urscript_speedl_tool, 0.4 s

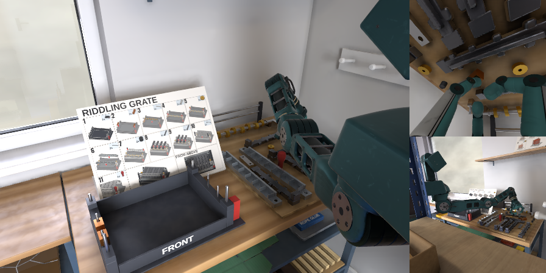R 325 518 971, 7 96 28, -91 -5 41, 10, tips 0 0 152, 18 10 112, -17 10 113. Base. Camera 562, -1 46 89, 100 1 0

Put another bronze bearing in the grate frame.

speedl(in_tool([0.027, 0.017, -0.010, 0.04, 0.13, -0.09]), a=5)
rq_move(234)
set_thumb([0.000, 0.000, 0.000])
set_index([0.000, 0.000, 0.000])
set_middle([0.000, 0.000, 0.000])
set_base([0.000, 0.000, 0.000])
